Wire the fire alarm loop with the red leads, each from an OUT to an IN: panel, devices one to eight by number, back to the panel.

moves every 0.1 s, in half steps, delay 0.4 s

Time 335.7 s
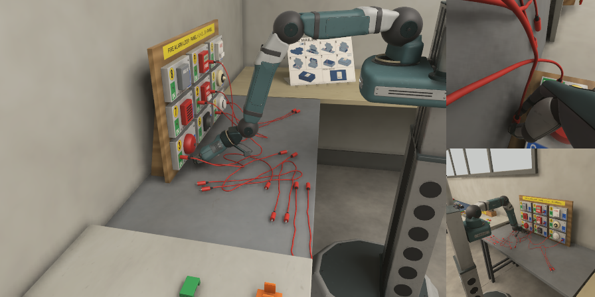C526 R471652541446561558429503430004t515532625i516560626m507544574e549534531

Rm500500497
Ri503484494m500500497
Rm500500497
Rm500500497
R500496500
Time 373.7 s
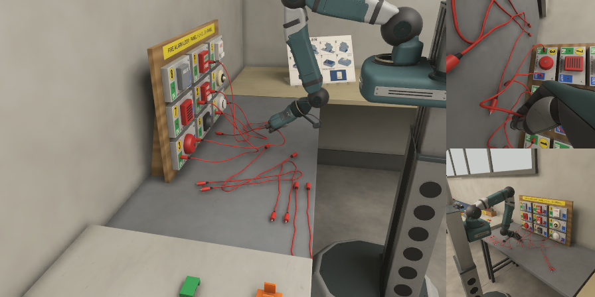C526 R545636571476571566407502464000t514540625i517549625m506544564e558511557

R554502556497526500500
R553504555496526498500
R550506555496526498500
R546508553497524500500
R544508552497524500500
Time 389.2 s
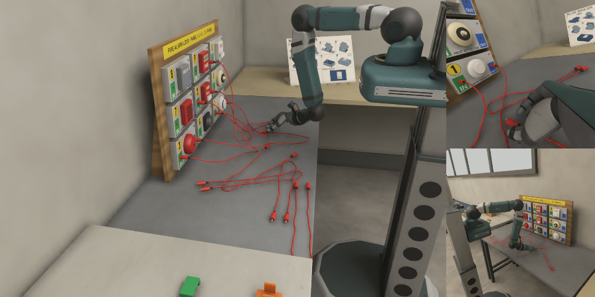C526 R545649603419558502505503600014t515526624i515567625m506543574e574535587

Ri499501500
Rt499505500i499496500
hold
Rt500505500
Rt500504500i500494500
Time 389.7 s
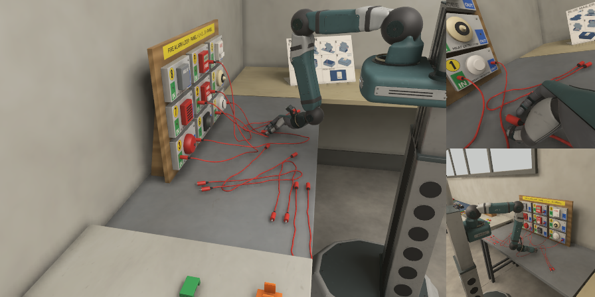C526 R544653604418558502504502600014t515526624i516567625m506543574e574538587

Rt500504500
Rt500504500i500494500
Rt500504500i501493499
Rt500502500i501492499
Rt500505498i501492497m500500499
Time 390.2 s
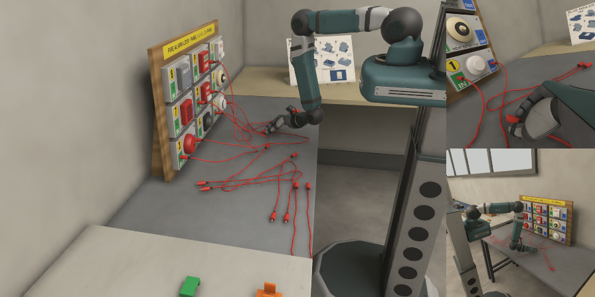C526 R544652604418558502504502600006t515532624i516564626m506543574e574538587

Rt500511496i501488496m500500497
Rt501516494i502484494
Rm500500497
Rm500500497
Rm500500497
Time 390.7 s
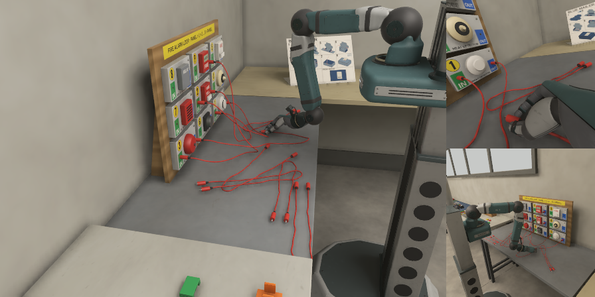C526 R544653604418558502504502600002t516534624i516559626m506543574e574538587

hold
R501500499t501514495m500500497
R501486499
R500468500
R499452501t501509498i501490497m500500497
R496440501497500500500t502505499i501493498
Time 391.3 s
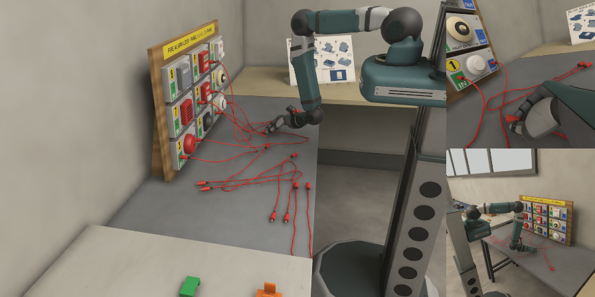C526 R543653604418558502504502600001t516536624i516559626m506544569e574538587

R490426507491504502500m500501498
R484416512486506502500i501494498
R477410516481508503500
R471408519477510505500t501508498i501492498
R464410522473512503500t501507498i501493498
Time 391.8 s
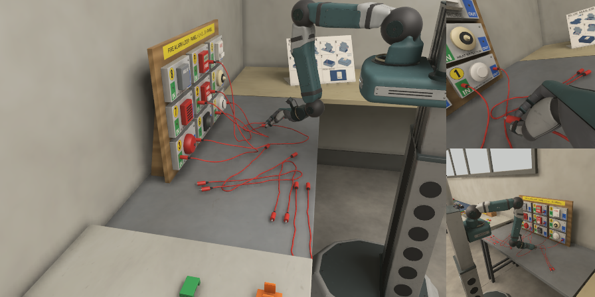C526 R544645604419558502504503600001t515535624i516559626m506544565e574527587

R458416525473512503500
R452424528474512502500
R445434532476512500500t501508497i501491497
R439454528482508501500t502507498i501493498
R438474524490502501500t502508497i501492497m500500499
